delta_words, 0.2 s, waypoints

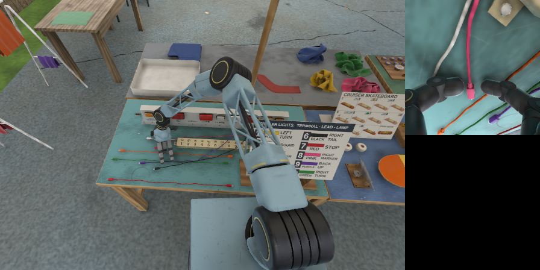R -270 1053 607, -24 96 -18, 46 -5 -88, 23, tips 0 -24 157, 30 125 156, 0 22 160, -30 123 158. Base. Head -2 57. Camera 1909, 0 83 55, 100 0 0

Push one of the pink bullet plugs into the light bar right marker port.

R right 0 tipaway 0 open 1t500499500i500500501m500499500r500501499 B500500500 E500500
